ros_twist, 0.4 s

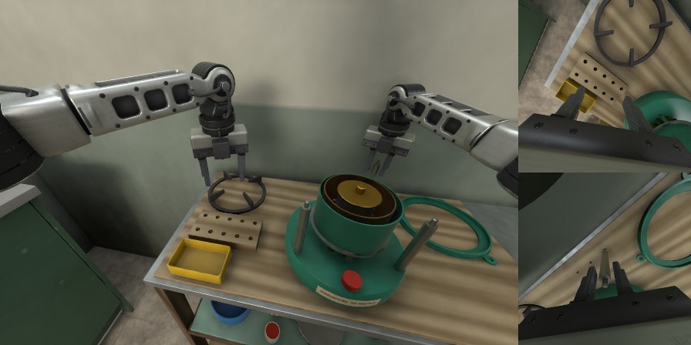R 552 -441 128, 0 0 -100, -73 -69 0, 30. L 507 4 183, 0 0 -100, 7 -100 0, 68. Base. Camera 127 -15 460, 81 -14 -58, -17 -99 0

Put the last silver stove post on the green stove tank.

right_twist: {linear: {x: 0.000, y: 0.000, z: -0.001}, angular: {x: 0.00, y: 0.00, z: 0.00}}
right_gripper: {position: 0.010}
left_twist: {linear: {x: 0.000, y: 0.000, z: 0.000}, angular: {x: 0.00, y: 0.00, z: 0.00}}
left_gripper: {position: 0.069}
cmd_vel: {linear: {x: 0.000, y: 0.000}, angular: {z: 0.000}}
